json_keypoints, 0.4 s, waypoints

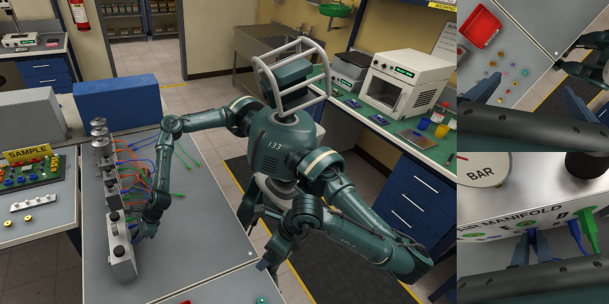R 621 -82 52, 55 -9 -83, -16 -99 1, 14. L 332 316 292, 9 -24 -97, -93 -36 1, 110. Base. Camera 662 570 940, -44 -64 -62, -84 54 3
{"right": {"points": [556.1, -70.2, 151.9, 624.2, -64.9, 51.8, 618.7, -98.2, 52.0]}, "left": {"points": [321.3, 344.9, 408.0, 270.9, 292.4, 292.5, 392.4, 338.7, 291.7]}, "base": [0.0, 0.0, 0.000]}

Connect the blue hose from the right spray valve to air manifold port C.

{"right": {"points": [556.2, -69.7, 151.2, 626.4, -57.8, 51.9, 618.8, -103.9, 52.0]}, "left": {"points": [321.8, 345.3, 407.5, 271.4, 292.8, 292.0, 392.9, 339.1, 291.2]}, "base": [-0.6, -0.1, 0.000]}
